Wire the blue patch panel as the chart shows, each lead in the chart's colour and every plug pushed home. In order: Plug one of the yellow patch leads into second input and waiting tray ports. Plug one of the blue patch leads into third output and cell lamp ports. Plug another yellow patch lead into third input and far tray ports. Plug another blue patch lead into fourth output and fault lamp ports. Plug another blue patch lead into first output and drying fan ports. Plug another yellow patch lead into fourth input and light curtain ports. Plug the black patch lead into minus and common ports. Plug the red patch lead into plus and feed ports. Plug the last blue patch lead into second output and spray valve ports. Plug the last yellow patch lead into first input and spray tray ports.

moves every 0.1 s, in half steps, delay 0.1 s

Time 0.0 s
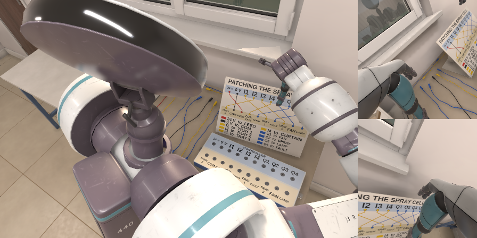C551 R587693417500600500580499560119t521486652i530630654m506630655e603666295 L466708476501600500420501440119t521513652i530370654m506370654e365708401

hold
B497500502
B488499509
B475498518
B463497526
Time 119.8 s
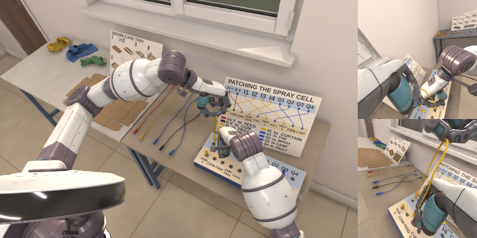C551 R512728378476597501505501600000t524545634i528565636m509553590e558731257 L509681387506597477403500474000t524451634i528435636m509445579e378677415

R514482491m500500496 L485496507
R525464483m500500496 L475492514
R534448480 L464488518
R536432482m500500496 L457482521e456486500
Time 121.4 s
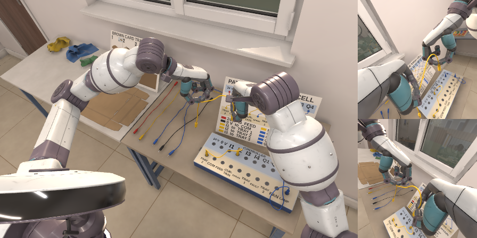C551 R523664377476597501506500600000t524545634i528565636m509556578e575692280 L496668394511597479411500455000t524451634i528435636m509445579e366668416

R489426509e510426520
R490448507e509442511
R495464504e510456500
R499484502e505480496
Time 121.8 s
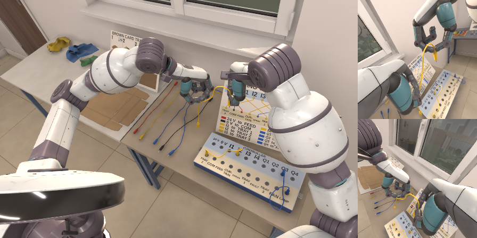C551 R520647379476597501506501600000t524545634i528565636m509556578e578674284 L496668394511597479411500455000t524451634i528435636m509445579e366668416

hold
hold
hold
hold
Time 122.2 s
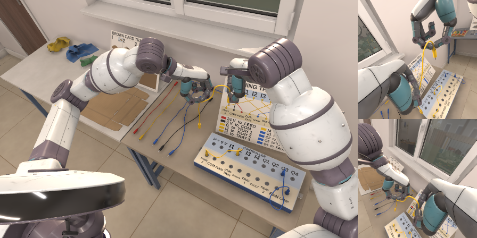C551 R520646379476597501506500600000t524545634i528565636m509556578e579673284 L496668394511597479411500455000t524451634i528435636m509445579e366668415

hold
hold
hold
Li501505497
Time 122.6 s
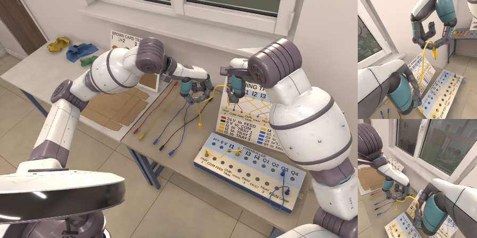C551 R520646379476597501506500600000t524545634i528565636m509556578e579673284 L496668394511597479411500455000t524451634i528435636m509445579e366668415

Lt500501499i500498498m500500504
Lt500511500i499486499m500502509
Lt500518501i498480499m500501508
Lt500517502m500500508
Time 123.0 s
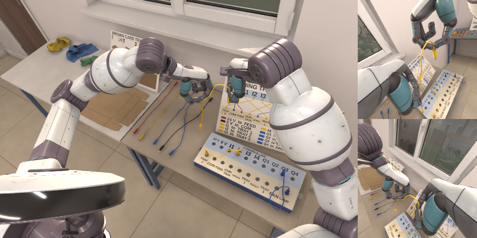C551 R520646379476597501506500600000t524545634i528565636m509556578e579673284 L496668394511597479411500455000t524454633i528431635m509446583e366668415

Lm499499507
Lt500503499i499497500
Lm500500502
hold
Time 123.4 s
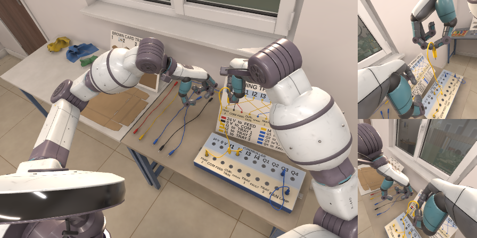C551 R520646379476597501506500600000t524545634i528565636m509556578e579673284 L496668394511597479411500455019t524470634i525414635m508445593e366668415

L500502500
L500504500
L500506500
L502510501
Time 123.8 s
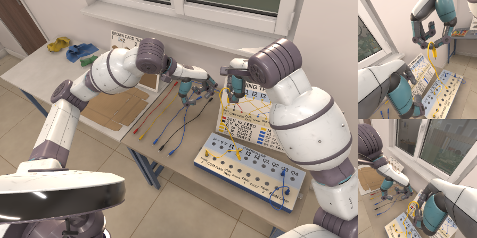C551 R520646379476597501506500600000t524545634i528565636m509556578e579673284 L496668394511597479411500455019t524470633i525414635m509446593e365668415

L503526502
L506542505
L511562508
L515580511e490536493
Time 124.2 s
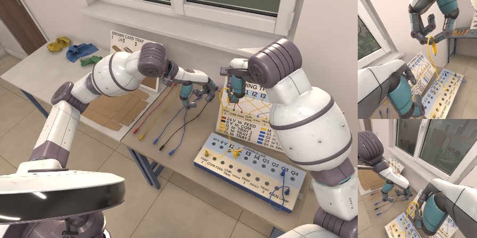C551 R520646379476597501506500600000t524545634i528565636m509556578e579673284 L497673394511597479411500455019t524470633i525414635m509446593e365671415

L516590509e489540492
L516590509e490546490
L516590505e493546490
L514586501e495542489
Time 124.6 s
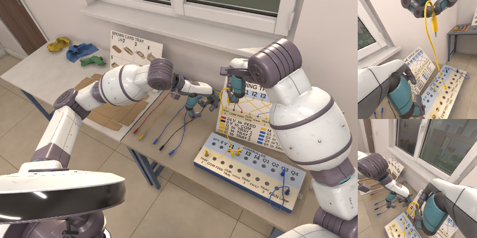C551 R520646379476597501506500600000t524545634i528565636m509556578e579673284 L500691397511597478411500455019t524470633i525414635m509446593e364680413

L514584495e498540489
L515580493e498540489
L513580492e499538487
L513576492e499538487
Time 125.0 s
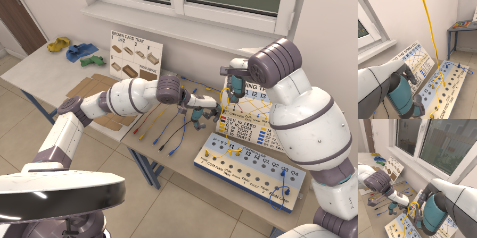C551 R520646379476597501506500600000t524545634i528565636m509556578e579673284 L504712396511597478411500455019t524470633i525414635m509446593e363690410

L510568493e501534488
L509558494e501528491
L506540495
L505524496
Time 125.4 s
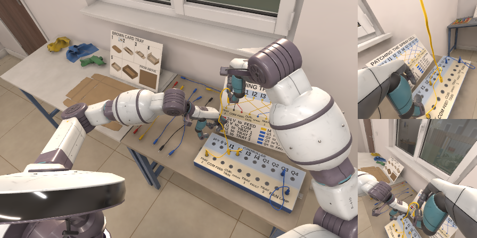C551 R520646379476597501506500600000t524545634i528565636m509556578e579673284 L506724395511597478411500455019t524470633i525414635m509446593e364695409

L501510498
L500504500
hold
hold
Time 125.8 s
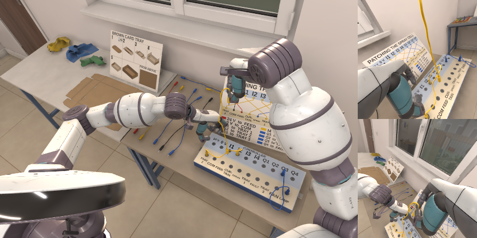C551 R520646379476597501506500600000t524545634i528565636m509556578e579673284 L507728394511597479411500455019t524470633i525414635m509446593e364697408

hold
hold
hold
hold
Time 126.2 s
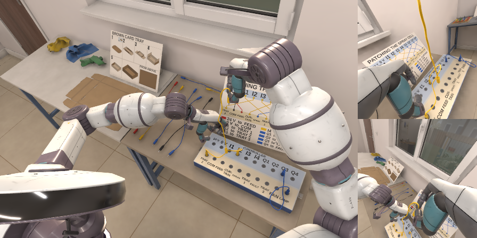C551 R520646379476597501506500600000t524545634i528565636m509556578e579673284 L507728394511597479411500455019t524470633i525414635m509446593e364697408

hold
hold
hold
hold
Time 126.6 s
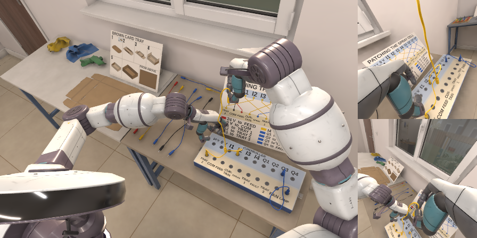C551 R520646379476597501506500600000t524545634i528565636m509556578e579673284 L507728394511597479411500455019t524470633i525414635m509446593e364697408

hold
hold
hold
hold
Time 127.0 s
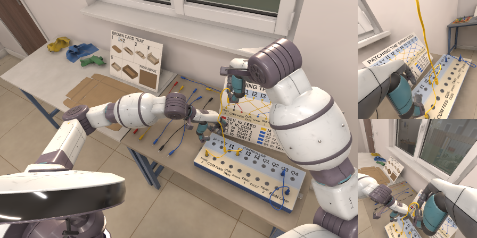C551 R520646379476597501506500600000t524545634i528565636m509556578e579673284 L507728394511597479411500455019t524470633i525414635m509446593e364697408

hold
hold
hold
hold
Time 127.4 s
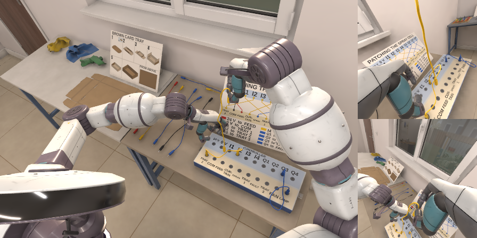C551 R520646379476597501506500600000t524545634i528565636m509556578e579673284 L507728394511597479411500455019t524470633i525414635m509446593e364697408

hold
hold
hold
hold
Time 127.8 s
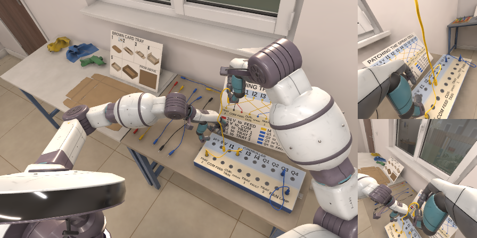C551 R520646379476597501506500600000t524545634i528565636m509556578e579673284 L507728394511597479411500455019t524470633i525414635m509446593e364697408

hold
hold
hold
hold
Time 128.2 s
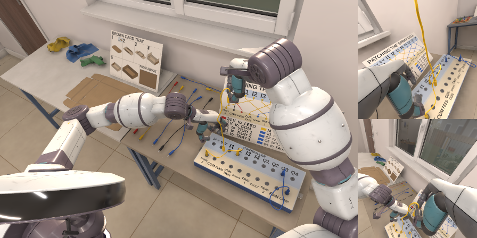C551 R520646379476597501506500600000t524545634i528565636m509556578e579673284 L507728394511597479411500455019t524470633i525414635m509446593e364697408

hold
hold
L505498496
L511496491
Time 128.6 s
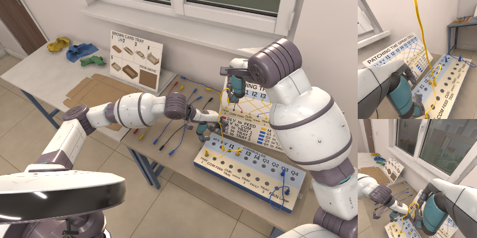C551 R520646379476597501506500600000t524545634i528565636m509556578e579673284 L507728394511597479411500455019t524470633i525414635m509446593e364697408

L519496481
L523496475
L523496472
L520496473
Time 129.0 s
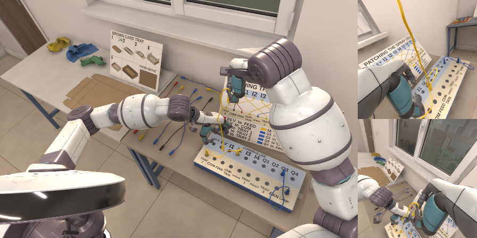C551 R520646379476597501506500600000t524545634i528565636m509556578e579673284 L511727390511597478411500455019t524470633i525414635m509446593e368698408

L514498478
L508498486
L503500492
hold
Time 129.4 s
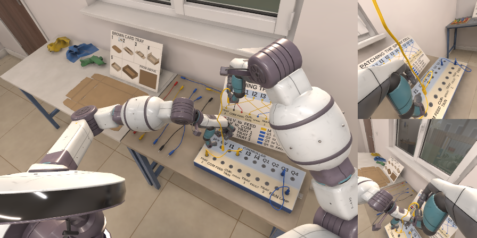C551 R520646379476597501506500600000t524545634i528565636m509556578e579673284 L513726386511597479411500455019t524470633i525414635m509446593e372699408

hold
hold
L502500497t500496500i500503500
L503498492t500495500i501505500
L505498486
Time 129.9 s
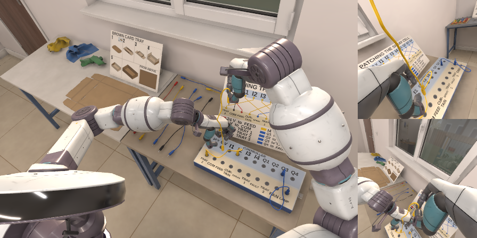C551 R520646379476597501506500600000t524545634i528565636m509556578e579673284 L514726385511597479411500455016t524468633i525416635m509446593e373699408

L506500482i501505500
L506502485t500499500i500505501
L505500489t500498500
Lt500497500i501505500
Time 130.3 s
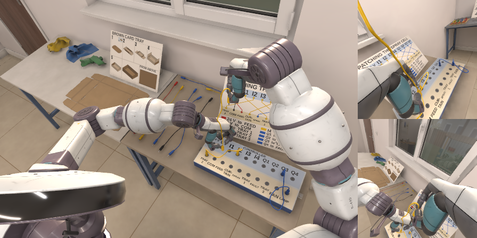C551 R520646379476597501506500600000t524545634i528565636m509556578e579673284 L515726382511597479411500455009t524464634i526422636m509446593e375700408

Lt500497500i501506500
Lt500497500i501506500
Lt500496500i501505500
Lt500496500i501506500
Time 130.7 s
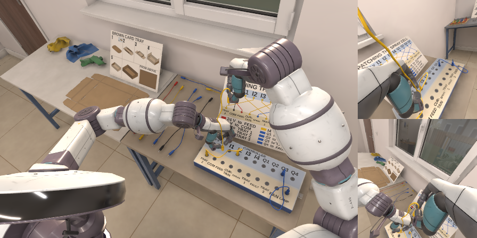C551 R520646379476597501506500600000t524545634i528565636m509556578e579673284 L515726381511597479411500455002t524460634i527429636m509446593e375700408

Lt500496500i500505500
Lt500495500i500504500
Lt500495500i501505499
Lt500495499
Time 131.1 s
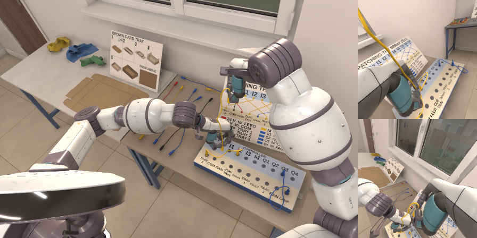C551 R520646379476597501506500600000t524545634i528565636m509556578e579673284 L515726381511597479411500455000t525455634i528434636m509446593e375700408

Lt499494499
Lt500497498i500503498
Lt500495497i500505497m500500497
Lt500494496i500506496m500501496
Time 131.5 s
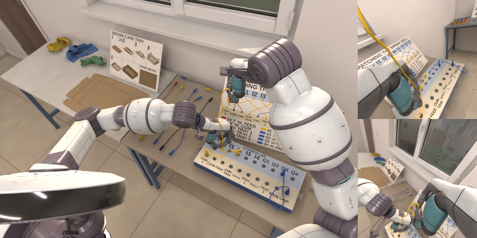C551 R520646379476597501506500600000t524545634i528565636m509556578e579673284 L515726381511597479411500455000t525455634i528434636m509446593e375700408

Lt500494497m500500496
Li501506497m500500496
R509504494 Lm500500496
R523508489 Lm500500496
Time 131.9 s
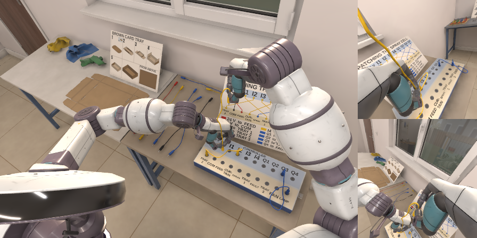C551 R521646379476597501506500600000t524545634i528565636m509556578e579673284 L515726381511597479411500455000t524455634i528435636m509446587e375700408

R541516481 Lm500500496
R558524471 Lm500500496
R574530463 L503500500m500500496
R585534458 L507500500
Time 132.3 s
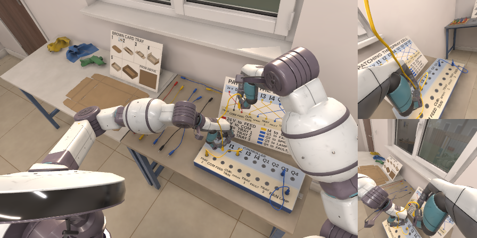C551 R530650374476597501506500600000t524545634i528565636m509556578e581676276 L515726382511597479411500455000t524455634i528435636m509446582e375700408

R590536454 L522500506500504500500m500499498e519490504
R590538454 L538498513500510500500
R587542459 L559498521499514502500m500499499
R580546462498498499500 L576500525499518502500
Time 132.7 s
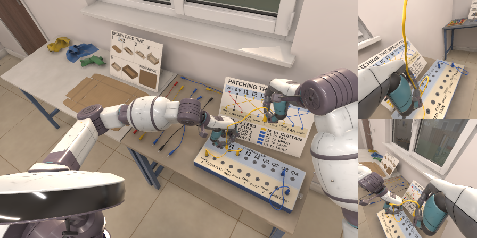C551 R549658364476597501506500600000t524545634i528565636m509556578e584681258 L521726383510597478409500459000t524455634i528435636m509445579e379699408

R565558468498496499500 L586498528499520502500
R546570477498494499500 L588500529500520500500
R527586487500490497500 L578510525500518500500
R511594495500488497500 L563522522500514500500
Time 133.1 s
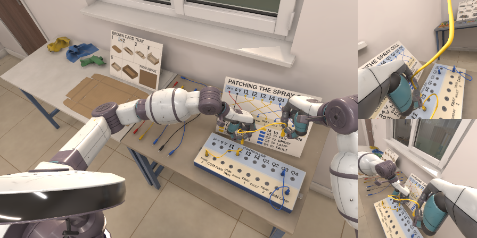C551 R562674358477597499501501600000t524545634i528565636m509556578e584688241 L541726389504597476403498475000t524455634i528435636m509444579e400696407

R501602498500488497500e489534460 L539540514500508500500
R499606502500486497500 L520552507501504498500e514516491
R497606500500486497500 L502556497
R497604500500486497500 L494552488
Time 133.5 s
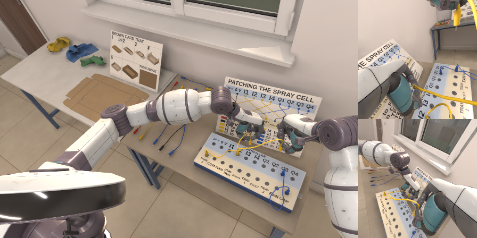C551 R563696358479598496490501600000t524545634i528565636m509556578e581696234 L547736391503597476402498480000t524455634i528435636m509444579e405699405

R498606499501488496500 L487546481
R500604500500488497500 L485538477
R500602500500490497500 L485532479
R499596502500494497500 L487526483
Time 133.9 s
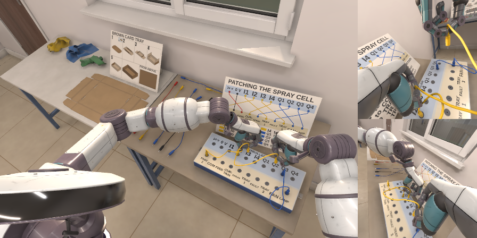C551 R563719358481598494481502598000t524545634i528565636m509556578e577703230 L544745387504597476402498479000t524455634i528435636m509444579e402705403

R497586500501496498500 L493518490
R498570499 L496512495
R501550498
R500532500
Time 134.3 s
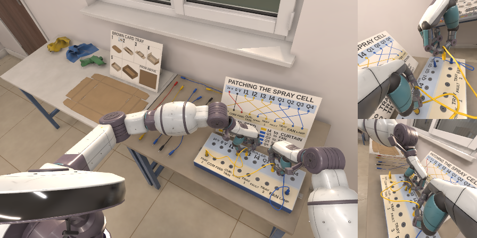C551 R563733358482598494480502598000t524545634i528565636m509556578e575708227 L543748385503597476402498479000t524455634i528435636m509444579e401706403

R500516500498500499500 L500500500
hold
hold
hold
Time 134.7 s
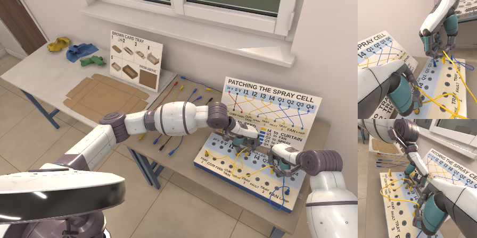C551 R563737358482598494480503598000t524545634i528565636m509556578e574709227 L543748385503597476402498479000t524455634i528435636m509444579e401707403

R500500500
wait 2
L500504497
L501510496
L501512496
L501510498
